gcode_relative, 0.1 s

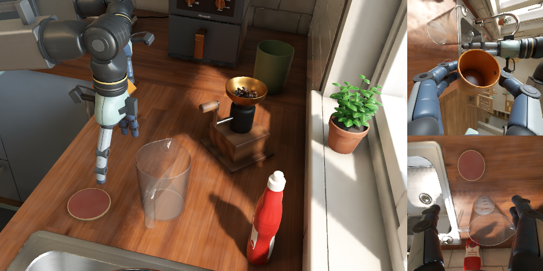R 682 -170 172, 0 0 -100, 0 100 0, 126, tips 0 -75 146, 12 74 147, -12 74 147. L 629 -17 236, 32 -86 -39, -7 -43 90, 64, tips 0 44 145, 12 -35 146, -12 -39 147. Camera 945 -722 693, -13 78 -62, 97 22 7

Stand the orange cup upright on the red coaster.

T2 G91 G1 X-6.0 Y-8.1 Z-6.8 A2.4 B-3.1 C-0.9 S49.1
